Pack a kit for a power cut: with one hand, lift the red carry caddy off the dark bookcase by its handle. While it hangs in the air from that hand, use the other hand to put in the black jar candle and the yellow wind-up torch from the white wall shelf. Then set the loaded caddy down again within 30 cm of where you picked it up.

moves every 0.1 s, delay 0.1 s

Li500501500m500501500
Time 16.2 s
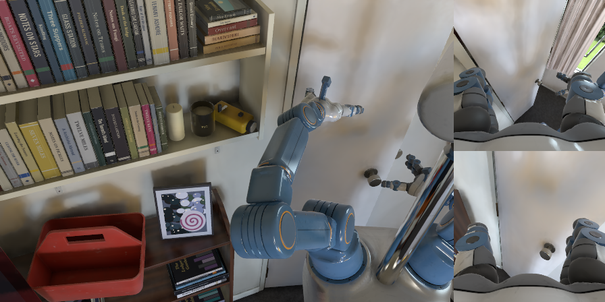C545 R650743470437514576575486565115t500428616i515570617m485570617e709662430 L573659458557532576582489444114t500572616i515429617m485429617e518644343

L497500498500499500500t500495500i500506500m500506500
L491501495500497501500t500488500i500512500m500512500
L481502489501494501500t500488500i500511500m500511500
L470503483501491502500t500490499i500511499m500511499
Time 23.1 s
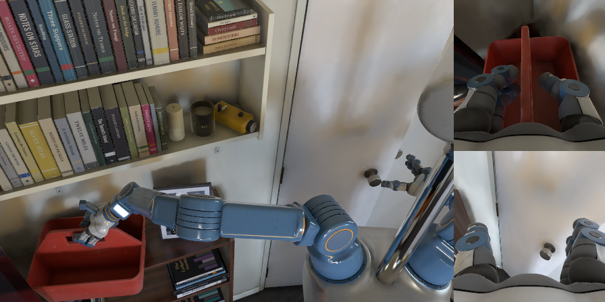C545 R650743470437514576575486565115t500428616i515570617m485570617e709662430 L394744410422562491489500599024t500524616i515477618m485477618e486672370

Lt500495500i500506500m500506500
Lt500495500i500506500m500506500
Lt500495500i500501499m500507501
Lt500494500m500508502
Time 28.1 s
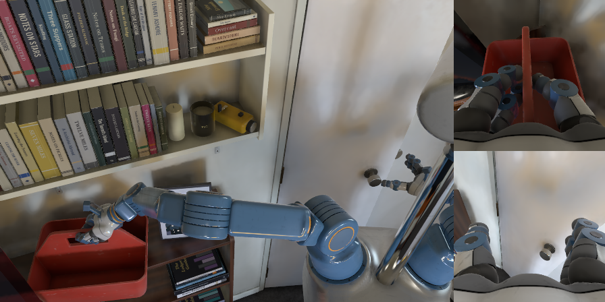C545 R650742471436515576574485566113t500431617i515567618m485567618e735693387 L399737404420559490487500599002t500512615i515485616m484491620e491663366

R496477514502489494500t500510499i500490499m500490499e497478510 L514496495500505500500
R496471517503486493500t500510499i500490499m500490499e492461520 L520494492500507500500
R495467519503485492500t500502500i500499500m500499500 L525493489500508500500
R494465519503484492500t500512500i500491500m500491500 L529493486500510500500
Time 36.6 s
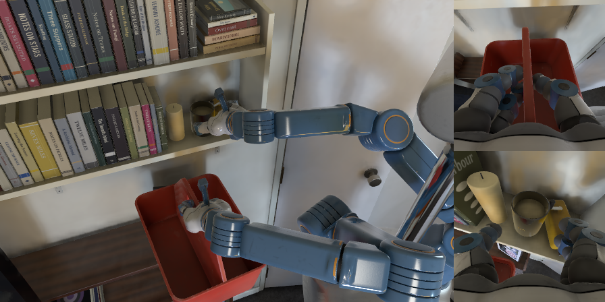C545 R492666449452550572581493558079t500449616i515550618m485550617e594649417 L484687388466559573591501542002t500512615i515485616m485491620e575644323

R489507517 L501498499t499478481
R491506516 Lt499478481
R493505513 Lt499478481
R495504510 Lt499478481
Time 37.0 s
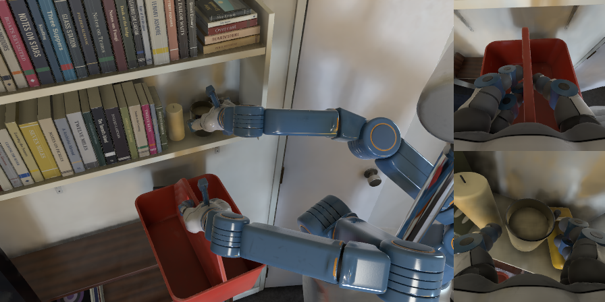C545 R487669456452550572580491559079t500449616i515550618m485550617e589655417 L484687388466559573591500542002t500512615i515485616m485491620e575644323

R497502505 Lt499478481
Lt499478481
Lt499478481
Rt500502500i500498500m500497500 Lt499478481
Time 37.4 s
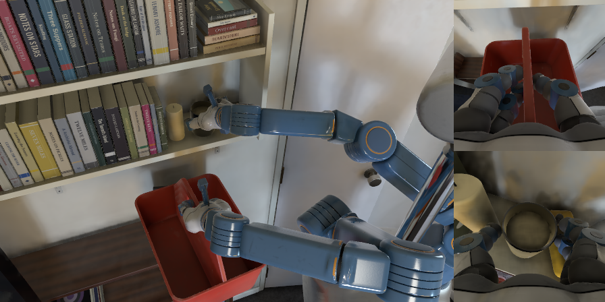C545 R485670458452550572580491559079t500449616i515550618m485550617e587658416 L484687388466559573591500542002t500512615i515485616m485491620e575644323

Rt500504500i500495500m500495500 Lt499478481
Lt499478481
Rt500504500i500495500m500495500 Lt499478481
Rt500504500i500495500m499495500 Lt499478481
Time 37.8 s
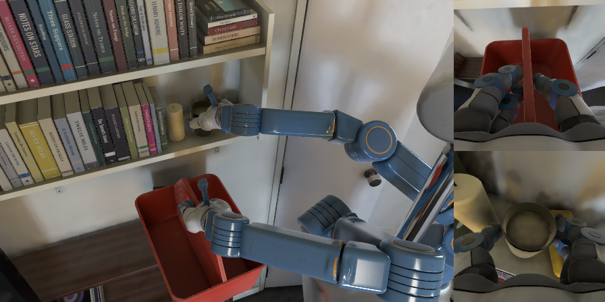C545 R485670458452550572580491559072t500452616i515547618m485546617e588658416 L484687388466559573591500542002t500512615i515485616m485491620e575644323

Rt500504500i500495500m499495500 Lt499478481
Rt500499500i500498500m500495500 Lt499478481
Ri500501500m500495500 Lt499478481m506517489
Rm500495500 Lt499478481
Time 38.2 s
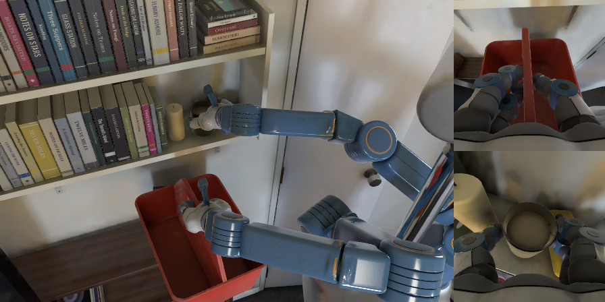C545 R486670458452550572580491559067t500453616i515544618m485541617e588658416 L484687388466559573591500542002t500512615i515485616m485491620e575644323

Rm500495500 Lt499478481
Rt500503500i500497500m500498500 Lt499478481
Rt500508499i500493499m500496499 Lt499478481
Rt500513498i500490499m500492498 Lt499478481
Rt500513498m500491498 Lt499478481
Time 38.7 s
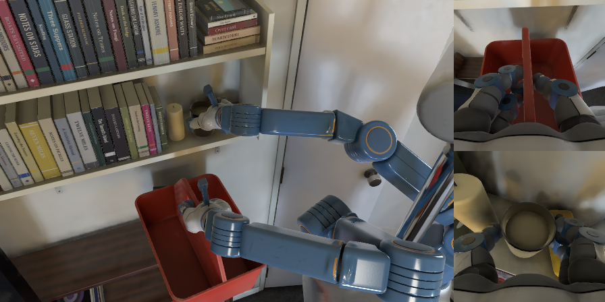C545 R485670458452550572580491559065t500453616i515543617m485539618e588658416 L484687388466559573591500542002t500512615i515485616m485491620e575644323

Rt500513498i500490499m500489498 Lt499478481
Rt500513498 Lt499478481
Ri500489498 Lt499478481
Lt499478481
Lt499478481
Lt499478481
Lt499478481
Lt499478481
R501498499 Lt499478481
Lt499478481
Lt499478481
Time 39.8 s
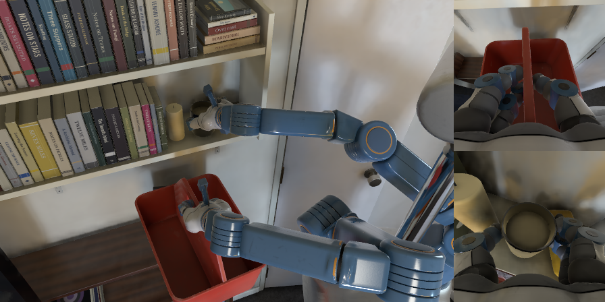C545 R485670458452550572580491559063t500455616i515542617m485538617e588658416 L484687388466559573591500542002t500512615i515485616m485491620e575644323

Lt499478481
Lt499478481
R502496498 Lt499478481
R503492495 Lt499478481
R507487487500499500500 Lt499478481
R512484476500496500500 Lt499478481
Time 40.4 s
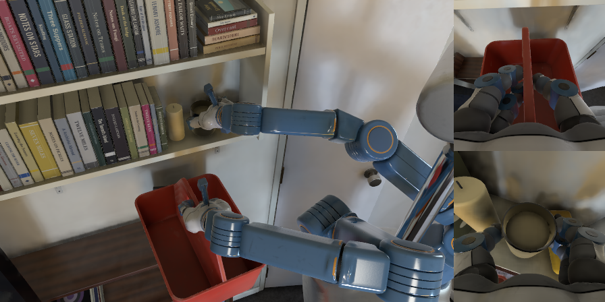C545 R486668457452550572580491560063t500455616i515542617m484538618e588657416 L484687388466559573591500542002t500512615i515485616m485491620e575644323

R517483467500493500500e525477511 Lt499478480
R520485462500490500500 Lt499478480
R517489464500487500500 Lt499478480
R511495472500484499500 Lt499478481
